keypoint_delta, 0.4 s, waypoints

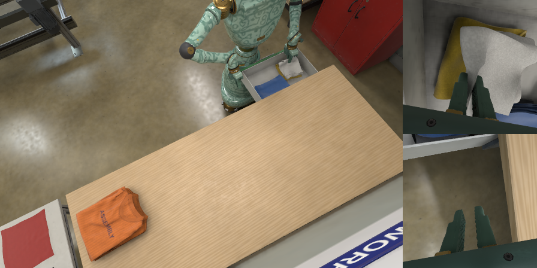R 129 1332 848, 26 89 -37, 39 -45 -80, 16. L 521 1447 1118, 8 98 -16, 33 -18 -93, 9. Base. Camera 2189, -9 93 36, 100 9 0

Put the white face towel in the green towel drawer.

R499500500502500500502500500 L500500499498501506501499498 B500500500
